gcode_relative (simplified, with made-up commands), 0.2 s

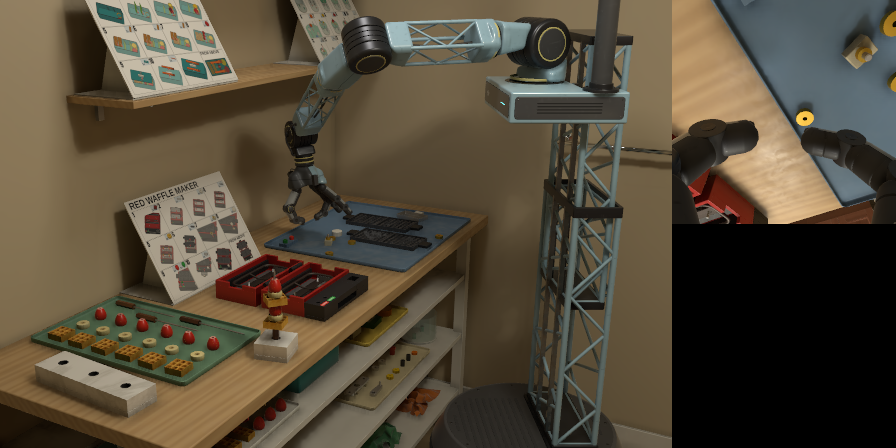R 692 -138 111, -10 7 -99, -85 -52 5, 33, tips 0 -33 160, 30 122 159, 0 24 158, -30 122 159. Camera 612 2224 825, 0 -96 -29, -100 0 0

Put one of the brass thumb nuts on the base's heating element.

G91 G1 X-21.9 Y-46.4 Z-3.7 A-2.3 B-0.5 C-2.4 S38.5
M100 (thumb) 0.0 4.7 -1.1
M100 (middle) 0.0 -0.9 -0.1
